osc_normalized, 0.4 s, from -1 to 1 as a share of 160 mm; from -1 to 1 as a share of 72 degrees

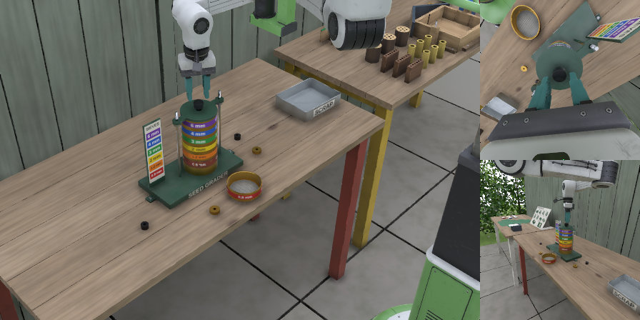R 720 156 276, 0 0 -100, 50 87 0, 38. Base. Camera -409 1129 1201, 55 -56 -62, -71 -71 1

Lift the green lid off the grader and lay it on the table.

[-0.013, 0.003, -0.163, -0.003, -0.001, -0.060, 0.65, 0.000, 0.000, 0.000]
